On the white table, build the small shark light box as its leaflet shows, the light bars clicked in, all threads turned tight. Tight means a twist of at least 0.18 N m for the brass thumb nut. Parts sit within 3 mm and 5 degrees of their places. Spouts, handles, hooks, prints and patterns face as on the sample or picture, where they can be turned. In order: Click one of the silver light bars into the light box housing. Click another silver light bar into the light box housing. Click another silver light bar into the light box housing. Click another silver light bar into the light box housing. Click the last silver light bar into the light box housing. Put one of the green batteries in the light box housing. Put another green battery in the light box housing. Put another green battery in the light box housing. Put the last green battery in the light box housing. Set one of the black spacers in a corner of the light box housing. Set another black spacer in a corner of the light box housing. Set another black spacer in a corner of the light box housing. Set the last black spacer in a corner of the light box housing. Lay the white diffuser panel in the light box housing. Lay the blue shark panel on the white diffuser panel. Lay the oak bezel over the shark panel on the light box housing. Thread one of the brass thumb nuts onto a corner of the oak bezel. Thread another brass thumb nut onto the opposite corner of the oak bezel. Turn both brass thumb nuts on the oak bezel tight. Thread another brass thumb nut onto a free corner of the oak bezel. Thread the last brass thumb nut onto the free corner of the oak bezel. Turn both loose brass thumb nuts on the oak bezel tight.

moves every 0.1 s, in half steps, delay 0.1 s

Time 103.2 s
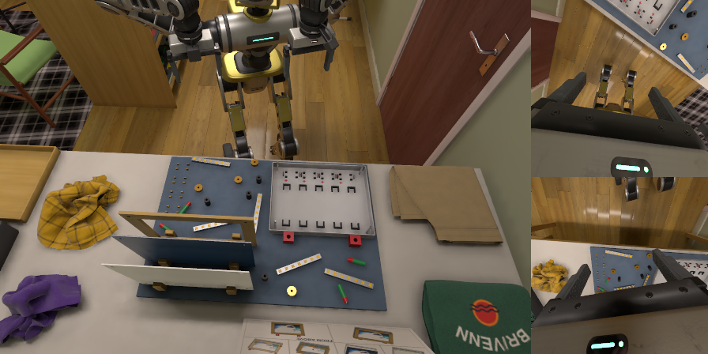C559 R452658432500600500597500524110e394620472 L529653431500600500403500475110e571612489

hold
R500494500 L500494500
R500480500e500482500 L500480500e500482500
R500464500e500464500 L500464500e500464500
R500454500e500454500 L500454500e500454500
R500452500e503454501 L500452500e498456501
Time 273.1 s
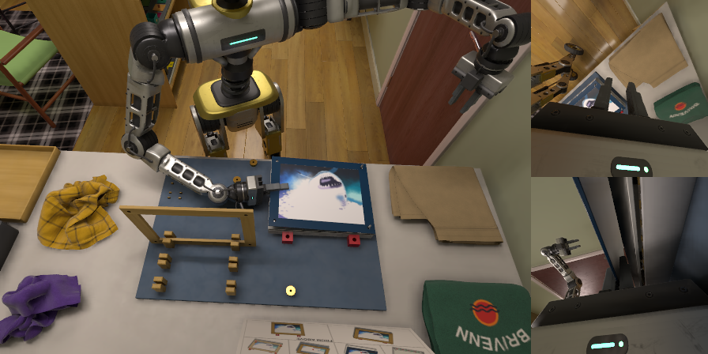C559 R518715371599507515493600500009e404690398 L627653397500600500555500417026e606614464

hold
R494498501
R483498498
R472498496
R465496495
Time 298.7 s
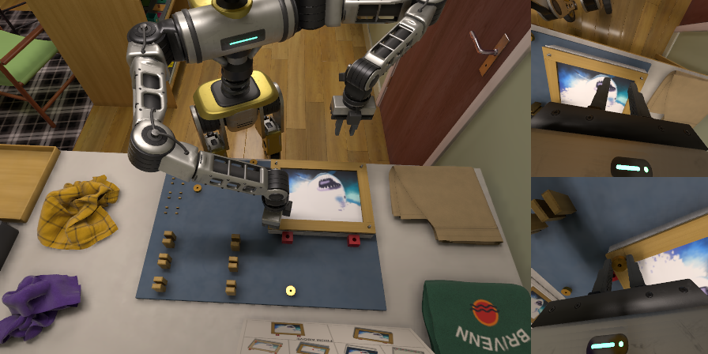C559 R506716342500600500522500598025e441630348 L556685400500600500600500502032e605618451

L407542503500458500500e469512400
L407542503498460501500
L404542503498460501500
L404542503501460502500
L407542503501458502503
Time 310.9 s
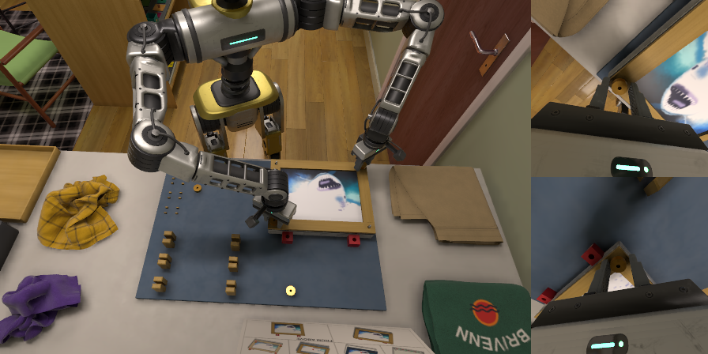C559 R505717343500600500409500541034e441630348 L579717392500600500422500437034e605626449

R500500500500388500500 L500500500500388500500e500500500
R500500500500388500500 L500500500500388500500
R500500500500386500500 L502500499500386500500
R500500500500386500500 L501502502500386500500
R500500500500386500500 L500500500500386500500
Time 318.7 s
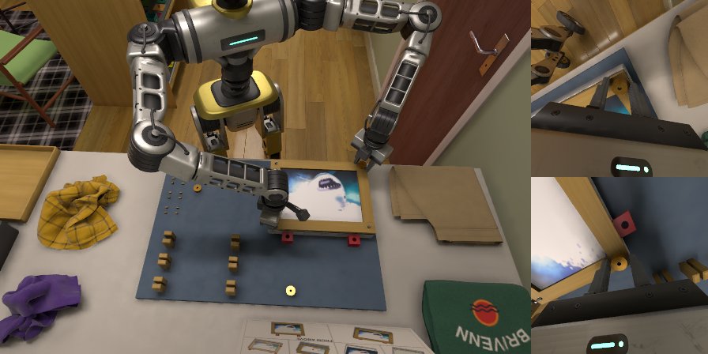C559 R505717343500600500478500402034e441630348 L580717392499600500578501437034e605628450

R500500500501386502500 L501502502500386500500
R500500500501386502500 L500500500500388500500
R500500500502386499500 L500500500502388499500e500502500
R500500500502388499500 L500500500502386499500
R500500500500388500500 L499500498500386500500
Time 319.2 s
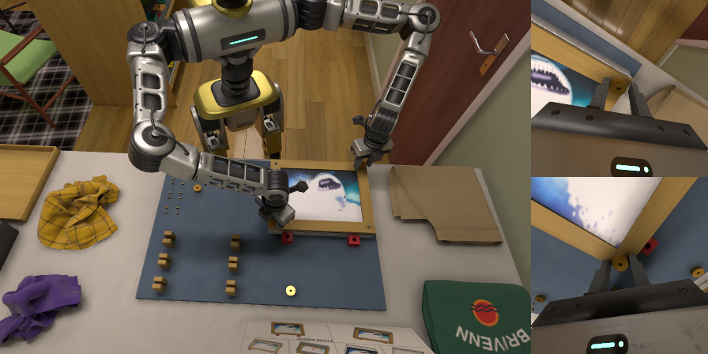C559 R505717342500600500580500440034e441631348 L580717392500600500589500545034e605630451

R500500500500386500500 L500500500500388500500e500500500
R500500500500386500500 L500500500500388500500
R500500500500386500500 L500500500500386500500
R500500500500386500500 L498500501500386500500
R500500500500388500500 L500500500502386499500
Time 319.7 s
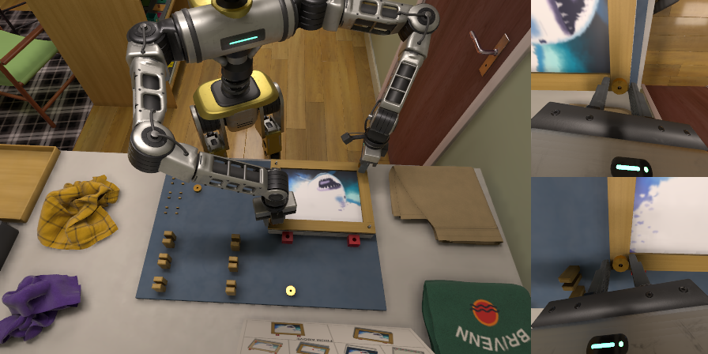C559 R505717343500600500592500540034e440631348 L580717392500600500505500600034e606631452

R500500500500388500500 L500500500500386500500e500500500
R500500500501386502500 L500500500500388500500
R500500500501394502500e507494500 L500498500501394502500
R500500500502434499500 L500500500501432502500
R500500500500476500500
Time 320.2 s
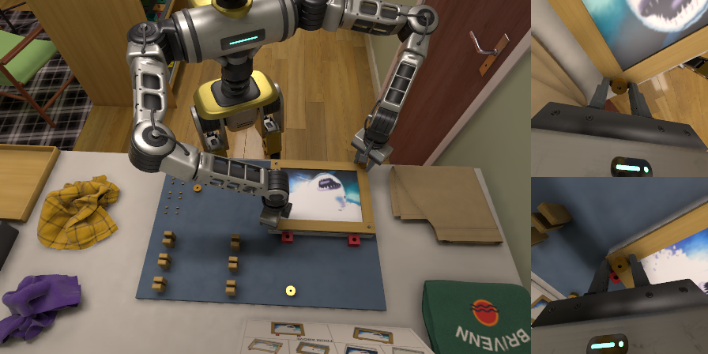C559 R505717343499600500525500597034e441630348 L580717392499600500424499565034e605632452

R500500500500496500500
hold
hold
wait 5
R500500500500546500486 L500500500500546500487
R500500500500592500500 L500500500500592500500
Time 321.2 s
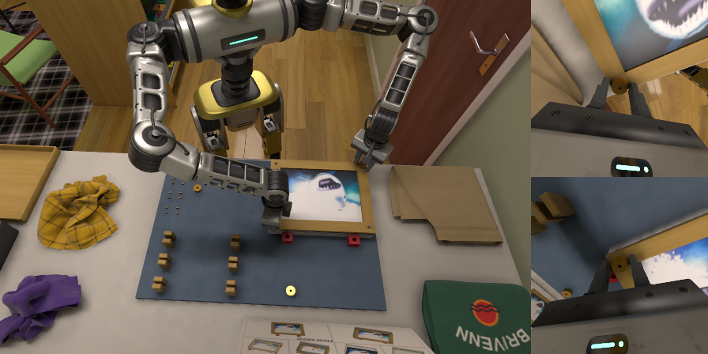C559 R505717343499600500527500596034e441630348 L580717392499600500426499567034e605632452

R500500500500612500500 L500500500500612500500e501494497
R500500500500614500500 L500500500499612498500
R500500500498614501494 L500500500499612498500
R499500498498614501500 L500500500498614501494e500492496
R497500499498614501500 L501500502498614501500
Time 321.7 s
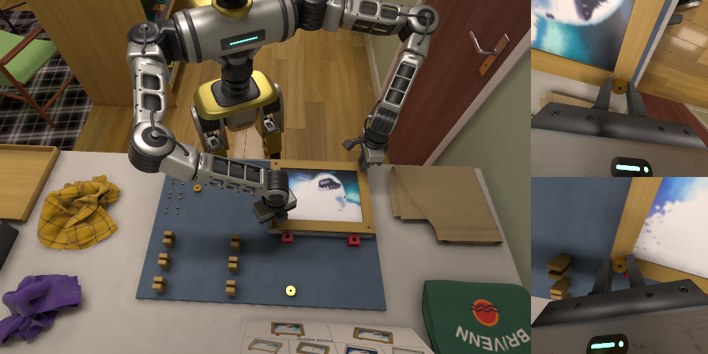C559 R506717343500600500593500537025e441631348 L580717392500600500508500600026e605631452

R497500499498612501500e500494500 L501500502498614501500
R496500498501612502500 L501500502500614500500
R496500498501614502500 L501500502500612500500
R495500499499614503500 L501500502498612501500
R495500499499614503500 L501500502498614501500e501492502
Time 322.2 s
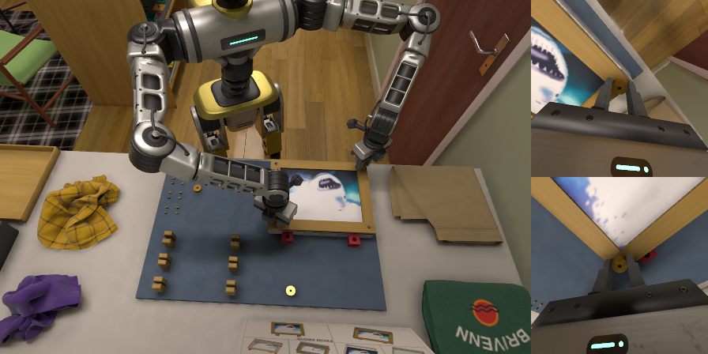C559 R506717343500600500572500430025e441631348 L580717392500600500594500533025e605630451

R493500500499614503500 L501500502498614501500
R493500500499614503500e504494500 L501500502500612500500
R494500501501614502500 L501500502500612500500
R494500501501614502500 L501500502500614500500
R492500502501614502500 L501500502500614500500e501490497
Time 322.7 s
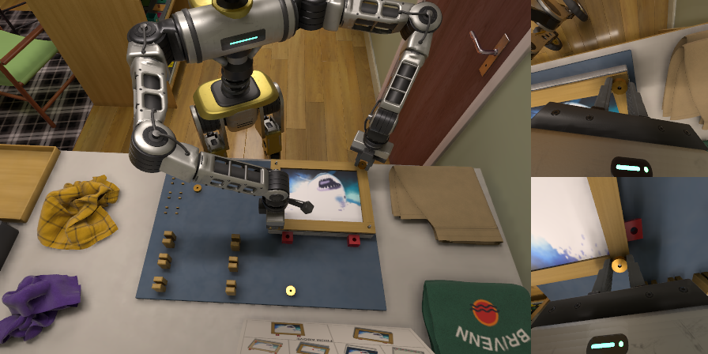C559 R506717342501600500475500403025e441631348 L579717392500600500576500435025e605628450

R493500504501614502500 L501500502500614500500
R493500504502612503500 L501500502500612500500
R493500504502612503500e503496501 L501500502498612501500
R494500506501614502500e500494500 L501500502498614501500
R496500505501614502500e500496500 L501498502500614500500
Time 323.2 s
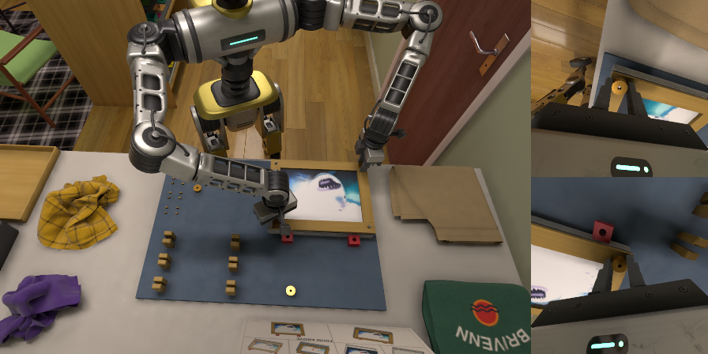C559 R506717342500600500407500463025e441631348 L579717392500600500492500400025e605627449

R496500505501614502500 L501498502500614500500
R496500505503612501500 L500498500498612501500
R496500505503612501500 L500498500498612501500e500492496
R499500505501614502500 L500498500498614501500
R499500505501614502500 L500498500498614501500
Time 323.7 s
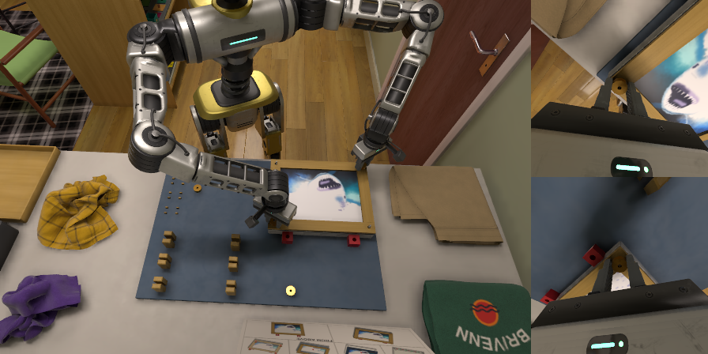C559 R506717342500600500421500562025e441631348 L579717392499600501410500457025e605626449

R499500505501606502500 L500498500498606501500
R499500503500566500500 L500498500498568501500
R499500503500526500500
hold
R499500503500498500510 L500498500500500500510
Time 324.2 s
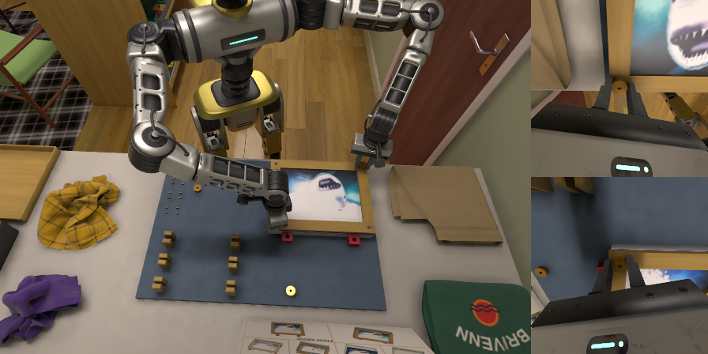C559 R505717342500600500481500598025e441631348 L580717392500600500404500526025e605625449

R499500503500484500509 L500498500500486500509
R501500502502470499500 L500498500500470500500
R500500500500464500500 L501502502500464500500
R500498500500464500500 L501502502500462500500e500496496
R500498500500462500500 L500500500500462500500
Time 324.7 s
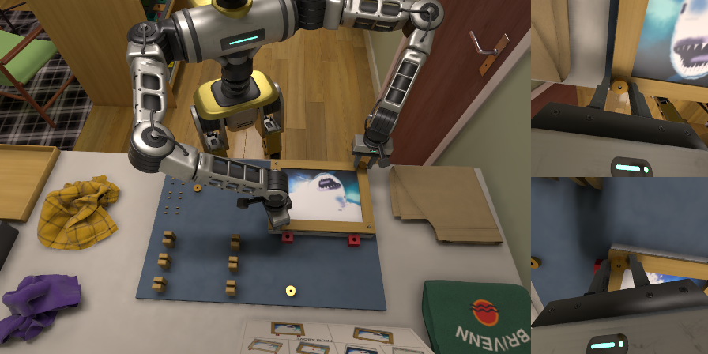C559 R505717343500600500464500593034e441631348 L580717392500600500400500509034e605626449

R502500499500456500500e507494500 L499498498500458500500
R500500500500432500500 L500500500500432500500
R500500500500404500500 L500500500500404500500
R500500500500390500500 L498500501501390502500
R500500500500388500500 L498500501501388502500
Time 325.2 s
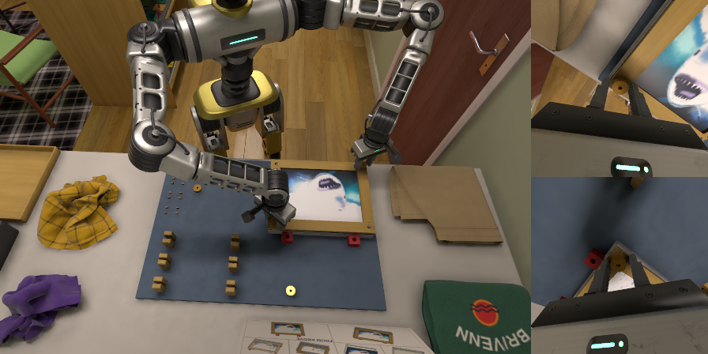C559 R505717343500600500414500550034e441630348 L580717392500600500416500445034e605626449

R500500500502388499500 L500500500500386500500e500502500
R500500500502386499500 L501500502502386499500
R500500500500386500500 L500500500500388500500
R500500500500386500500 L500502500500386500500
R501500502500386500500e504494500 L500500500500386500500e499502503
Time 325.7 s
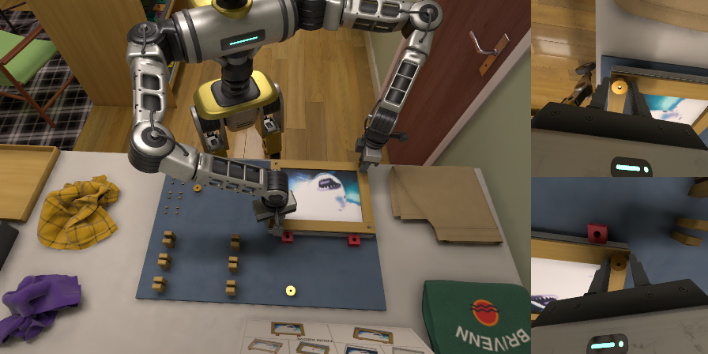C559 R505717343500600500408500460034e441631348 L580717392500600500495500400034e605627450

R500500500500388500500 L502500499500386500500
R500500500500388500500 L502500499500388500500
R500500500500386500500 L500500500500388500500
R500500500502386499500 L500500500500386500500e500500500
R500500500502386499500 L498500501500386500500
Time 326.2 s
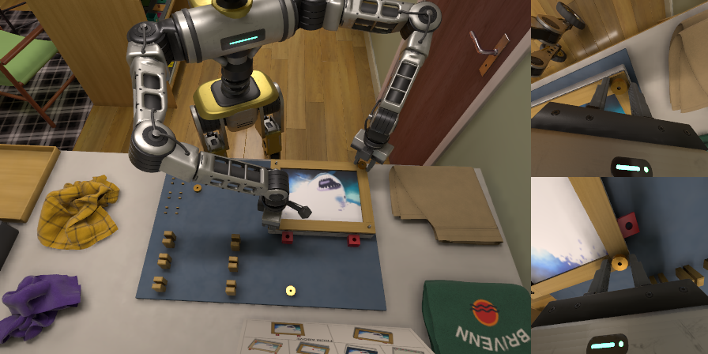C559 R505717343499600500500500400034e441631348 L580717392500600500589500455034e606629451

R499500498500388500500 L500500500500386500500
R500500500500388500500 L500500500501388502500
R500500500500386500500 L500500500501388502500
R500500500500386500500 L500500500502386499500e501500502
R500500500500386500500 L500500500502386499500
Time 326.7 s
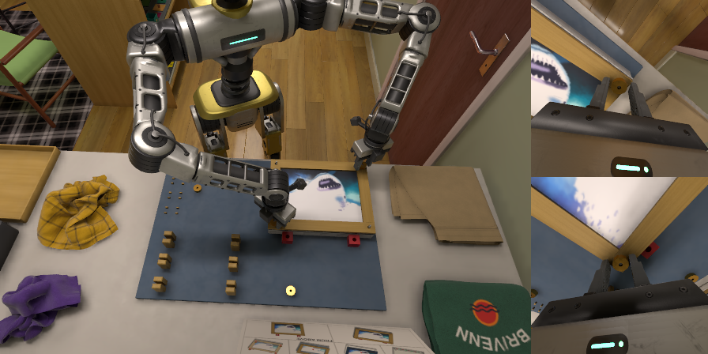C559 R505717343499600500580500441034e441631348 L580717392499600500589501545034e606630452

R500500500502386499500e504494500 L499500498500386500500
R500500500502386499500 L500500500500386500500
R500500500500388500500 L501500502500388500500
R500500500500388500500 L500500500500388500500e500500500
R500500500500386500500 L500500500502386499500
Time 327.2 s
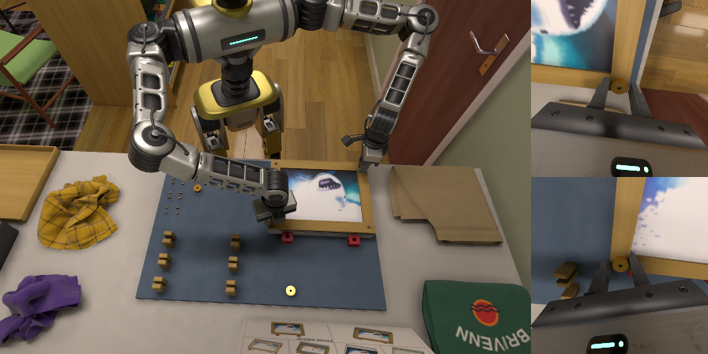C559 R505717343500600500587500549034e441631348 L580717392500600500495500600034e606631452

R500500500500386500500 L499500498500386500500
R500500500500394500500 L500500500500394500500
R500500500500434500500 L501500502501434502500
R500500500500476500500 L500500500500476500500
L500500500500496500500
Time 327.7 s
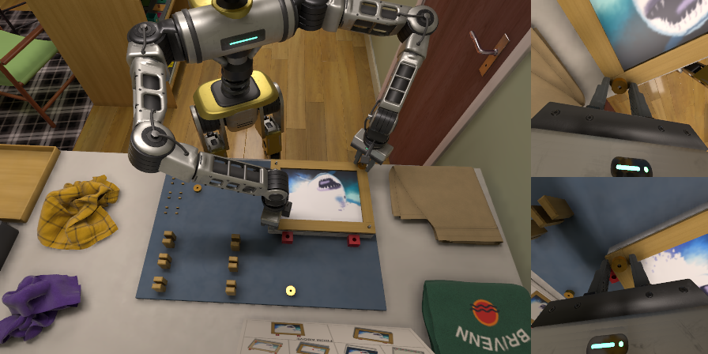C559 R505717343500600500523500597034e441631348 L580717392499600500423500564034e606632453

hold
hold
R500500500500544500486 L500500500500544500487
R500500500500586500500 L500500500500588500500e501492497
R500500500500604500500 L500500500500604500500
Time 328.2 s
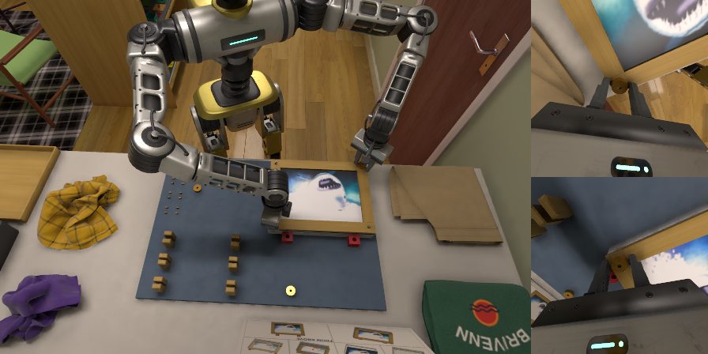C559 R505717343500600500534500594034e441631348 L580717392499600500431500573034e606632453

R500500500500606500500e500494500 L500500500500604500500
R500500500500608500500 L500500500500606500500
R499500498500604500492 L500500500498602501500
R499500498500580500504 L498500501500578500500e501492497
R500500500500480500500 L500500500500480500494
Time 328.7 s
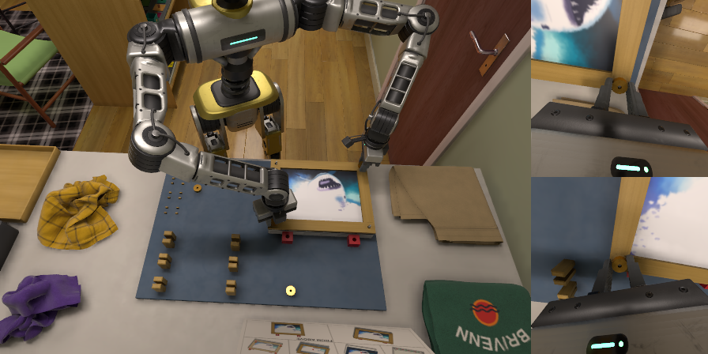C559 R506717343500600500596500528026e441631348 L580717392499600500519500598025e606631452

hold
hold
hold
hold
L500500500500544500500
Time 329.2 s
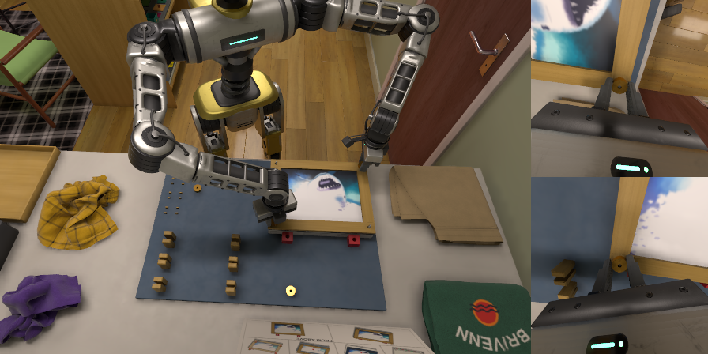C559 R506717343500600500594500535025e441631348 L580717392499600500511500599025e606631452

L500500500500590500500
L500500500500610500500
R500500500500500500500 L500500500500486500500
hold
hold
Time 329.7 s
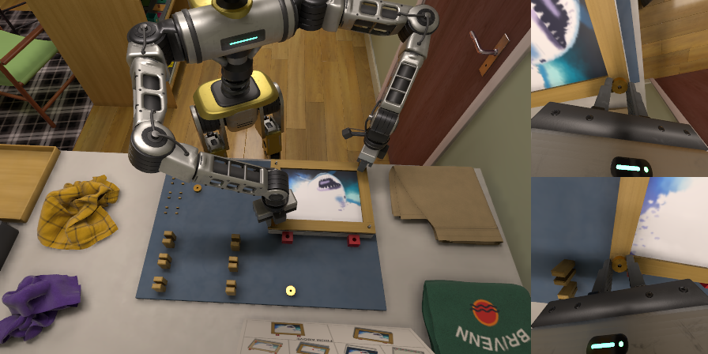C559 R506717343500600500594500535025e441631348 L580717392499600500537500593025e605632452

hold
hold
R500500500500520500500 L500500500500518500500
R500500500500536500500 L500500500500534500500
R500500500500528500500 L500500500500528500500
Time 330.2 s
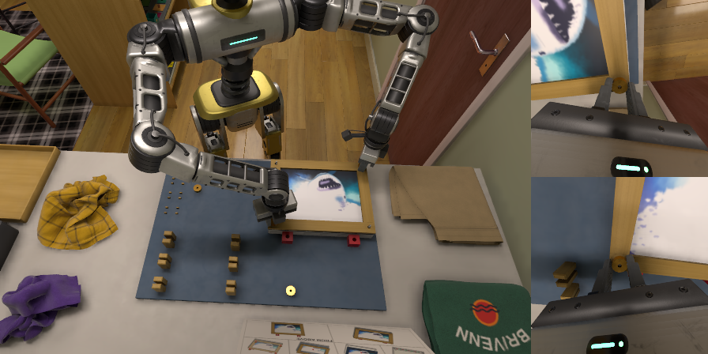C559 R506717343500600500596500527026e441631348 L580717392499600500543500590025e606632452

R500500500500514500500 L500500500500514500500
hold
hold
R500500500500526500490
R500500500500546500500
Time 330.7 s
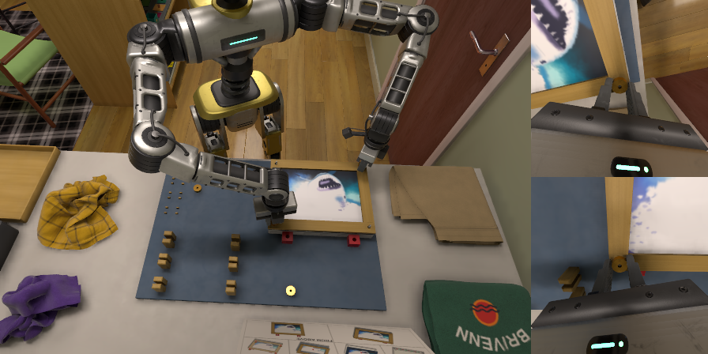C559 R506717343500600500598500517026e441631348 L580717392499600500550500587025e605632452

R500500500500536500500
hold
hold
R499500498500504500510 L498500501500502500510
R499500498500504500508 L498500501500502500509
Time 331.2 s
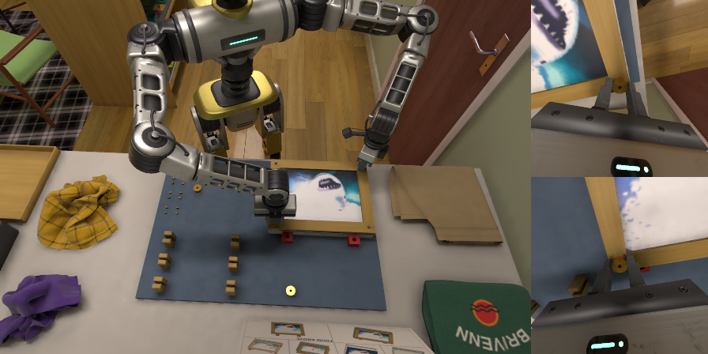C559 R506717343500600500600500498034e441631348 L580717392499600500550500587025e605632452

hold
hold
hold
hold
R500472500 L502472499e502482503
R500446500 L502446499
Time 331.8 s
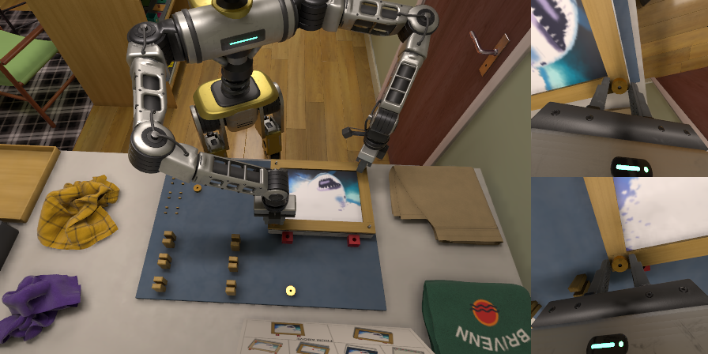C559 R506717343500600500600500497034e441631348 L580717392499600500551500586034e605632452

R500440500 L501440502
R501450502 L500450500
R500470500 L500470500
R500490500
hold
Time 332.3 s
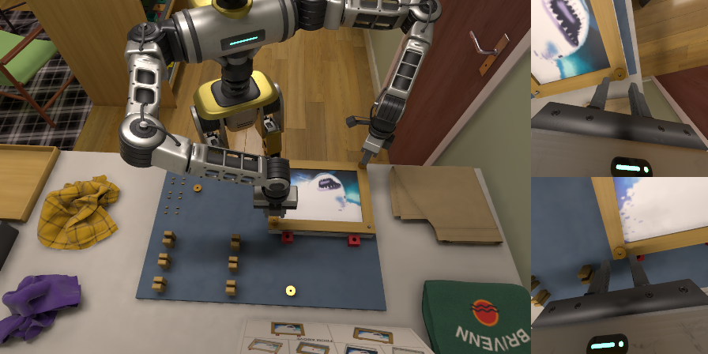C559 R506704343500600500600500497034e438624347 L580704392499600500551500586034e606627455

hold
hold
B500500493
B500500482
B500500469
R497500499 L499500498 B500500457
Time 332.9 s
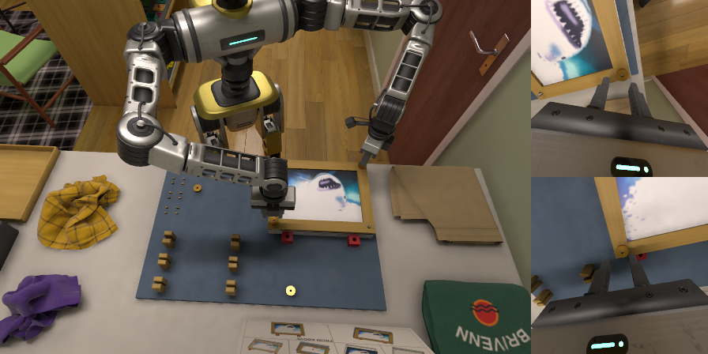C559 R503704342500600500600500495034e436624348 L578704389499600500553500585034e606627452

L499500498 B500500447
R497500499 B500500438
L499500498500502500500 B500500431
B500500426
B500500424
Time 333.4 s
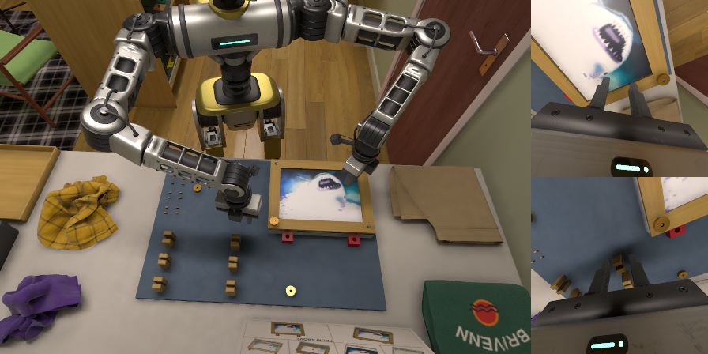C559 R480704339500600500597500474034e415624358 L563704369499600500569500572034e603627425

B500500423
B500500425
B500500430
B500500437
B500500445
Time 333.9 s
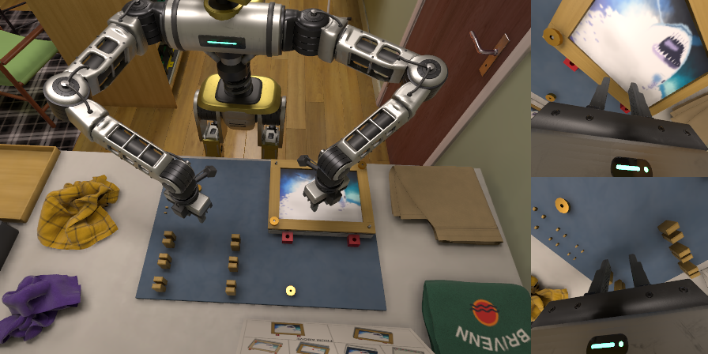C559 R448704342500600500586500449034e391624379 L536704348500600501587500550034e590627391

B500500455
B500500466
R502500499 L501500502 B500500478
L503500501
L503500501500498500500
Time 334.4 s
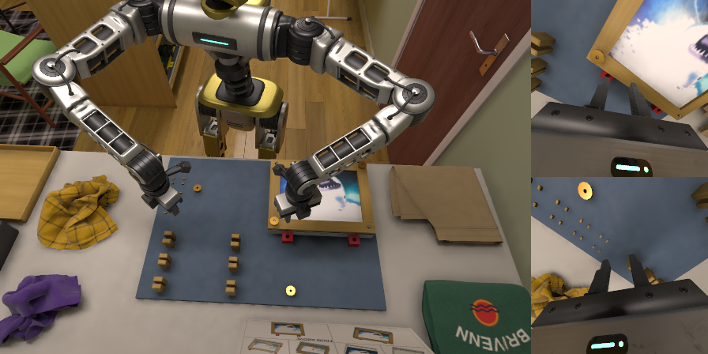C559 R431704348500600500577500436034e380624393 L519704341500600501593500536034e579627374

R503500501
hold
R500500500
hold
hold
R475492508500508500500 L499506478500488500500
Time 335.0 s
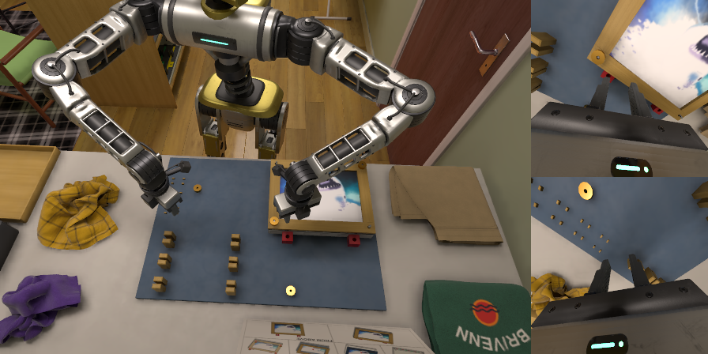C559 R431704348500600500577500436034e381624393 L520704341500600501593500536034e579627374

R445482516500518500500 L497512451500472500500
R417472521500528500500 L494518427500460500500
R404468526500532500500 L494520413500452500500
R399466529500534500500 L494522406499448498500
R399466529500534500500 L496524405497446499500
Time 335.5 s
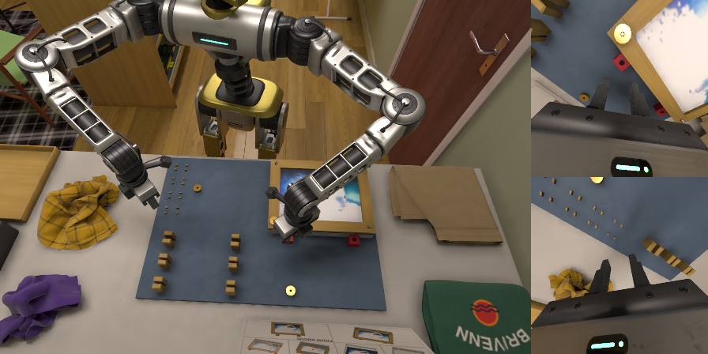C559 R415699352500600500564500423034e369621402 L519708326500600501580500560034e572629368

R398466527502534499500 L495524404497446499500
R398466527503536501500e452480569 L496524405497446499500
R398468527501536502500e460480567 L496528417500450500500
R398468527501534502500 L496532430500456500500
R399466529500534500500 L497536455499474498500
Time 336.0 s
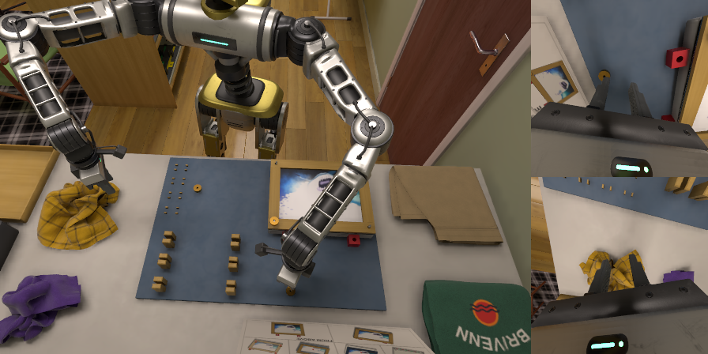C559 R388690360500600500535500406034e354616421 L517714302500600501542500591034e555635358

R399466529500534500500 L499536478
R398466527500534500500 L499524491
R399466526501534502500
R399466526501534502500 L500500500498500501500
R402466527500532500500e492492537
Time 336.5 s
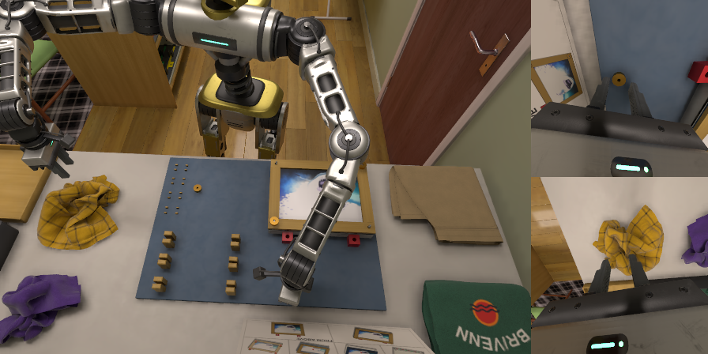C559 R358680368500600500501500400034e347616440 L517721295500600500531500595034e547640355

R421474523500526500500
R444482514501520502500
R470492508
R489496502
R500498500500500500500
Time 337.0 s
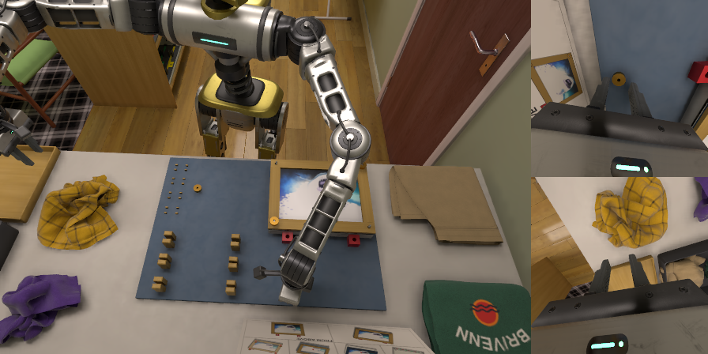C559 R342675373500600500483500401034e346615445 L517721295500600500531500595034e547640356

hold
L499502498
L501514497
L499528498
L499534498
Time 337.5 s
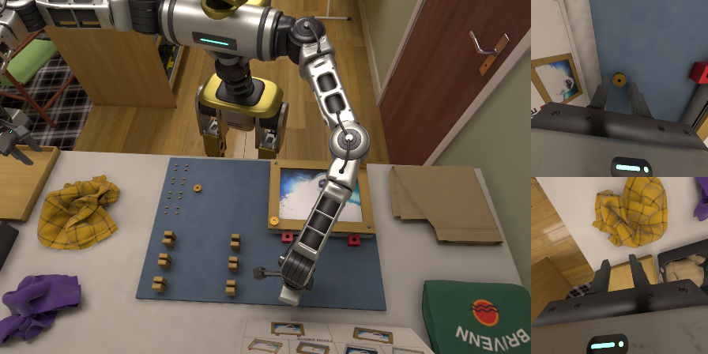C559 R342674373500600500483500401034e346615445 L517722295500600500531500595034e546641355

L500530500
L500518500
L500508500500500500466
hold
hold
